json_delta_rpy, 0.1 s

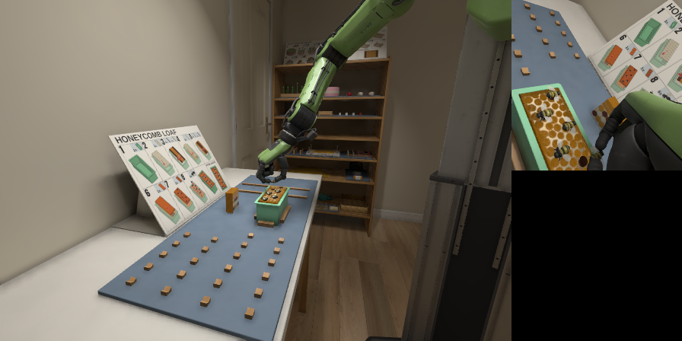R 231 -483 98, -11 -6 -99, 87 -49 -7, 5, tips 18 32 107, 18 60 108, 7 43 68, -10 41 61. Base. Camera 761 38 330, -64 -73 -25, -75 66 -1

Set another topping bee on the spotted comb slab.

{"arm": {"position": {"x": 0.0, "y": 0.2, "z": -3.9}, "rotation": {"roll": 0.1, "pitch": -0.2, "yaw": 0.6}, "grip": 0.02}}
